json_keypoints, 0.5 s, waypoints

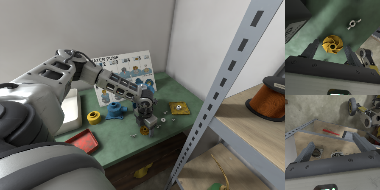R 13 -457 46, 0 0 -100, 0 100 0, 110. L 383 261 15, 0 0 -100, -18 -98 0, 76. Base. Head 39 39. Camera 107 54 522, 60 49 -63, 63 -78 0
{"right": {"points": [13.3, -456.7, 166.2, 13.4, -521.7, 46.1, 13.3, -391.7, 46.2]}, "left": {"points": [383.4, 261.0, 134.6, 374.7, 214.2, 14.6, 391.5, 308.2, 14.7]}, "base": [0.0, 0.0, 0.000], "head": [0.681, 0.679]}

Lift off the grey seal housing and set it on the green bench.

{"right": {"points": [13.2, -456.7, 166.3, 13.2, -521.7, 46.3, 13.1, -391.7, 46.3]}, "left": {"points": [401.0, 277.8, 283.1, 392.6, 231.0, 163.1, 409.5, 325.0, 163.2]}, "base": [-0.1, 0.0, 0.000]}
